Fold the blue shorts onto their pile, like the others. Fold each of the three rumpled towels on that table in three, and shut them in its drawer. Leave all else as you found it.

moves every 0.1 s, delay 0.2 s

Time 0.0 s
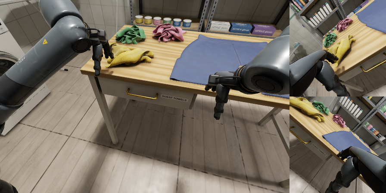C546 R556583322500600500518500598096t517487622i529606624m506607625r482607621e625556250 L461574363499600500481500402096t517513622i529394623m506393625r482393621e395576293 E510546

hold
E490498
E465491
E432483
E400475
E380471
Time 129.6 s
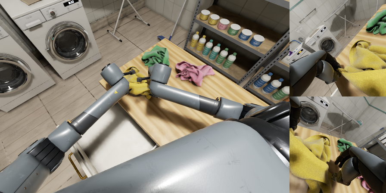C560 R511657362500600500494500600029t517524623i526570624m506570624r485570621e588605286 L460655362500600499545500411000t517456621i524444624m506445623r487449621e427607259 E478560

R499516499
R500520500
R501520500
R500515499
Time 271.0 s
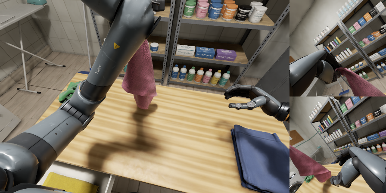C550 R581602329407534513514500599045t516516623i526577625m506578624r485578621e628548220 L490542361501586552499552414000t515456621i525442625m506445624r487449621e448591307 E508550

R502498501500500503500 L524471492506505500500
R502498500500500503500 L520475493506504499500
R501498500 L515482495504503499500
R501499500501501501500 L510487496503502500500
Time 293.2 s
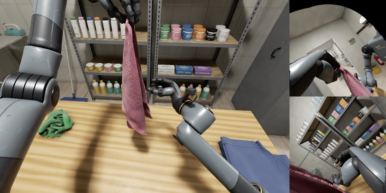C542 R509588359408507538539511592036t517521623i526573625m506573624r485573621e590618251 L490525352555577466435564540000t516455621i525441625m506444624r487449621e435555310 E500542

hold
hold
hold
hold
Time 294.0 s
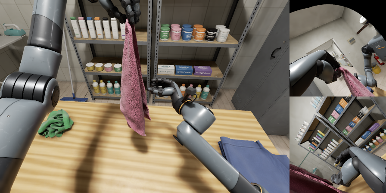C542 R508588359408507538539511592036t517521623i526573625m506573624r485573621e590618251 L490525352555577466435564540000t516455621i525441625m506444624r487449621e435555310 E500542

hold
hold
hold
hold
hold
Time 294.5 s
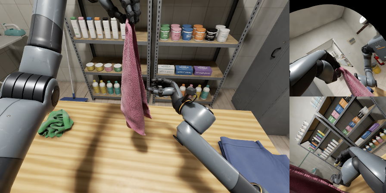C542 R508588359408507538539511592036t517521623i526573625m506573624r485573621e590618251 L490525352555577466435564540000t516455621i525441625m506444624r487449621e435555310 E500542

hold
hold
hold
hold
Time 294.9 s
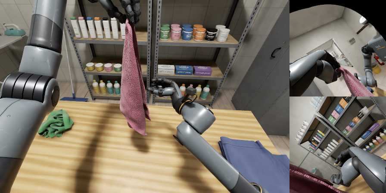C542 R508588359408507538539511592036t517521623i526573625m506573624r485573621e590618251 L490525352555577466435564540000t516455621i525441625m506444624r487449621e435555310 E500542

R498500500
R496500499500499500500
R495500499500498499500
R494499499500498499500
R493499497500498500500
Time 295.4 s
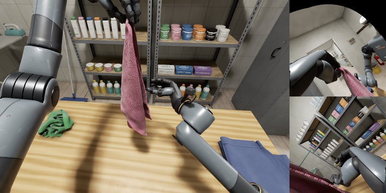C542 R508588359408507538538511592036t517521623i526573625m506573624r485573621e590618251 L490525352555577466435564540000t516455621i525441625m506444624r487449621e435555310 E500542

R493499495
R495500492500499500500
R496500491
R495499493
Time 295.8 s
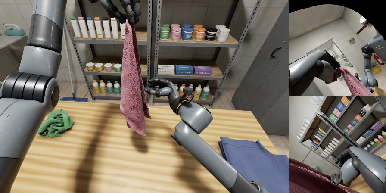C543 R505588357407507535536510593036t517521623i526573625m506573624r485573621e590618252 L490525352555577466435564540000t516455621i525441625m506444624r487449621e435555310 E500542

R494500497500501500500
R493500502500503500500
R491501505500503500500
R491500505500503500500
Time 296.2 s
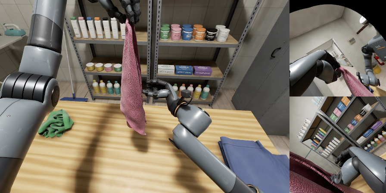C542 R503588355407507535536510593036t517521623i526573625m506573624r485573621e588619251 L490525352555577466435564540000t516455621i525441625m506444624r487449621e435555310 E500542

R492500504500504500500
R493500504500504500500
R494499503500504500500
R495499503
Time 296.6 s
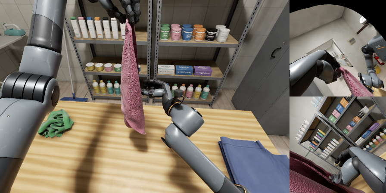C543 R499588357409507540541510591036t517521623i526573625m506573624r485573621e580622251 L490525352555577466435564540000t516455621i525441625m506444624r487449621e435555310 E500542

R497500502500502500500
R499500501
hold
hold
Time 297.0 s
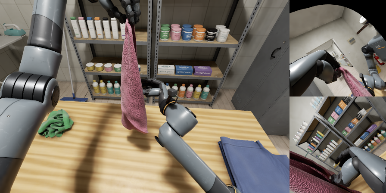C542 R497588359411507544545510589036t517521623i526573625m506573624r485573621e575624252 L490525352555577466435564540000t516455621i525441625m506444624r487449621e435555310 E500542

hold
hold
hold
hold
